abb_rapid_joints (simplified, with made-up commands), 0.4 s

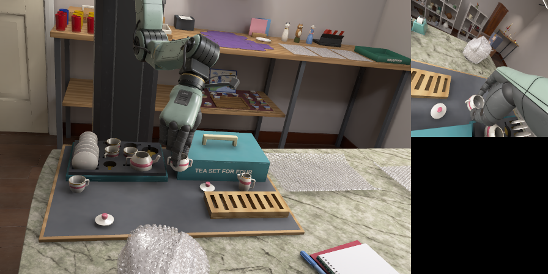R joints -10 15 94 -26 -82 44, 659 24 109, 1 0 -100, 81 -59 0, 21, tips 19 29 148, 20 85 149, 8 52 79, -13 50 71. Torso joints 694. Base. Camera 1435 -238 557, -84 34 -43, 31 94 14
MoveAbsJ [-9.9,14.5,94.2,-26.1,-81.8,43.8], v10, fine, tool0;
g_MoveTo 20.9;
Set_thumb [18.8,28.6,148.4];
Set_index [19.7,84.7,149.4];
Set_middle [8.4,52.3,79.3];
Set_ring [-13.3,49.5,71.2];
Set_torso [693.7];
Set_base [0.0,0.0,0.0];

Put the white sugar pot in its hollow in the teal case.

MoveAbsJ [-4.9,9.7,106.8,-13.6,-82.0,21.0], v150, fine, tool0;
g_MoveTo 6.3;
Set_thumb [19.6,38.4,146.6];
Set_index [20.8,75.3,147.6];
Set_middle [8.4,53.4,76.3];
Set_ring [-13.3,50.8,67.5];
Set_base [0.1,0.0,0.0];
